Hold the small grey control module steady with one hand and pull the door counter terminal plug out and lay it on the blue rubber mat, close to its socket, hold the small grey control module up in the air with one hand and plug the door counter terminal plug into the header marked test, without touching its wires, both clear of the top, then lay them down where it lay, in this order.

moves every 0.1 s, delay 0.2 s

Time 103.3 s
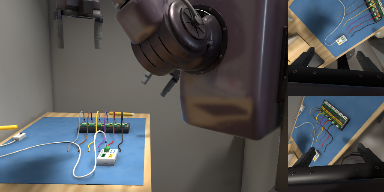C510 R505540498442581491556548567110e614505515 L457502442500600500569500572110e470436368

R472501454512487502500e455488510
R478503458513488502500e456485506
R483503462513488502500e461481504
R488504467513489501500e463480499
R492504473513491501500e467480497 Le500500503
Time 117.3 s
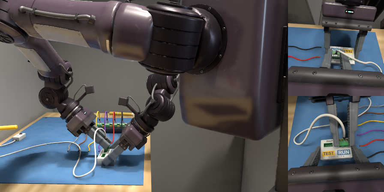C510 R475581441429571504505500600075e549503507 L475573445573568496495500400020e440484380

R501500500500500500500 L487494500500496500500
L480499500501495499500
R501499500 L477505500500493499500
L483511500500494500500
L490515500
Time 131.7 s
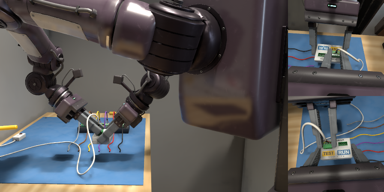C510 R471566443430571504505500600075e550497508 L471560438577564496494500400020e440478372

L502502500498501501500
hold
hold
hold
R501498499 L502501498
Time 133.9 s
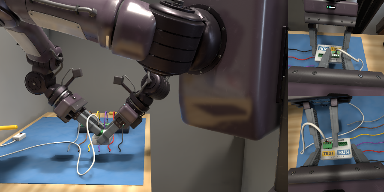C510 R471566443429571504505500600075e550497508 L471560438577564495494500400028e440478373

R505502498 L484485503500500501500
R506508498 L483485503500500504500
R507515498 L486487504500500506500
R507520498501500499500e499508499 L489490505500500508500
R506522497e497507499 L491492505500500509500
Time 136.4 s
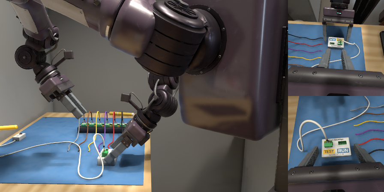C510 R478576441430571504505499600092e551503508 L457550442565576496494500400028e445467377

R518467501499500492500e499478500
R518468503499501490500e499471499
R516472504500501491500e501464498
R512480503500501493500e502468497
R507488501500500496500
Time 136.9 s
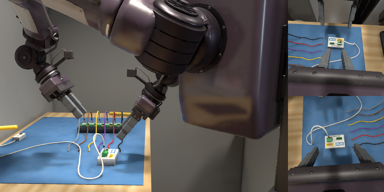C510 R487559442440580503505500600092e551488508 L457550442565576496494500400028e445466377

hold
hold
R501499500
hold
hold
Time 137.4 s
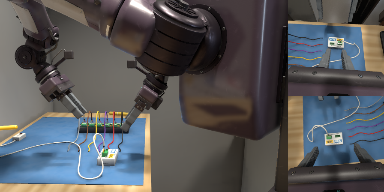C510 R488556443443582503505500600092e551484507 L457550442565576496494500400028e445467377

hold
hold
hold
hold
hold
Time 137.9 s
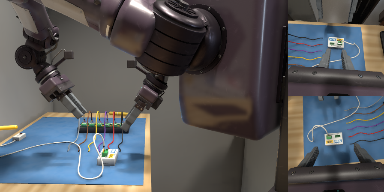C510 R488556442443582503505500600092e551484507 L457550442565576496494500400028e445467377

done
